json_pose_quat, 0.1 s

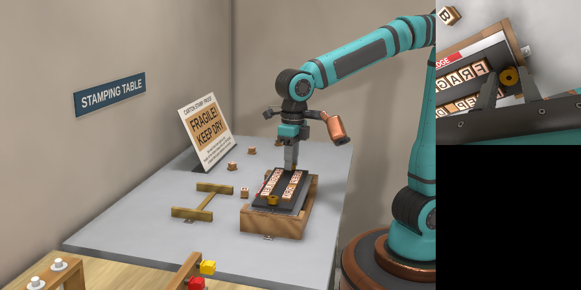R 525 187 91, 1 1 -100, -47 -88 -1, 33. Camera 714 1428 527, 1 -96 -29, -100 -1 -1
{"arm": {"position": [0.525, 0.187, 0.091], "rotation": [0.006, -0.970, 0.244, -0.002], "gripper": 0.033}}

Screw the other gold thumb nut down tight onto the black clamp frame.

{"arm": {"position": [0.526, 0.187, 0.091], "rotation": [0.003, -0.998, -0.059, -0.003], "gripper": 0.018}}
